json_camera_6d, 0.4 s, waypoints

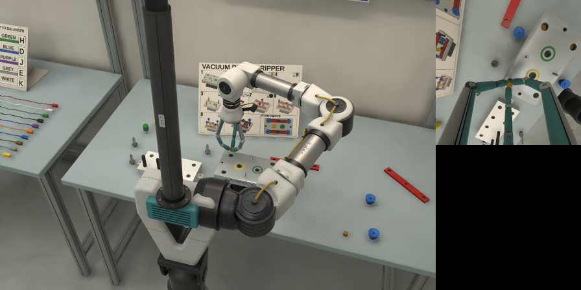R 52 8 1633, 3 73 69, -30 66 -69, 10, tips 0 -9 199, 11 7 199, -10 6 199. Base. Camera 1246, -2 -73 -68
{"arm": {"position": [0.052, 0.008, 1.633], "rotation": [0.953, 0.190, -0.237, -0.303, 0.661, -0.687], "gripper": 0.010, "thumb": [0.000, -0.009, 0.199], "index": [0.011, 0.007, 0.199], "middle": [-0.010, 0.006, 0.199]}, "base": [0.000, 0.000, 0.000]}

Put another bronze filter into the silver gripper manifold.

{"arm": {"position": [0.049, 0.013, 1.631], "rotation": [0.953, 0.192, -0.235, -0.303, 0.651, -0.696], "gripper": 0.000, "thumb": [0.000, 0.004, 0.194], "index": [-0.006, -0.003, 0.192], "middle": [0.009, -0.004, 0.191]}, "base": [0.000, 0.000, 0.000]}
